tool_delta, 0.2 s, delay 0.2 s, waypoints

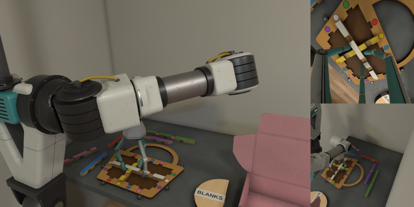R -100 562 749, -1 100 0, 100 1 0, 62, tips 0 -49 200, 11 6 200, -43 25 199. Camera 583, -2 37 93, 100 5 0

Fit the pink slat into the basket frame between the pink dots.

R520460450505515475499t500500499i500500499m501500500
